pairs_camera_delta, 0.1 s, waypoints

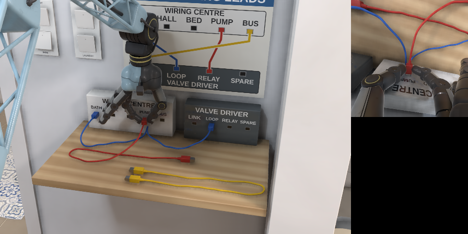R -94 -1 1256, 1 84 54, -100 -1 3, 11, tips 0 -19 176, 30 117 164, 0 15 178, -30 116 164. Camera 626, 1 -90 -44

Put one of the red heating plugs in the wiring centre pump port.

position x=-5 y=+7 z=-10 rotation rx=+9.5 ry=+2.7 rz=+1.4 grip=+3 thumb thumb_x=+0 thumb_y=-2 thumb_z=+0 index index_x=+0 index_y=-4 index_z=+2 middle middle_x=+0 middle_y=+2 middle_z=+0 ring ring_x=+0 ring_y=-4 ring_z=+2
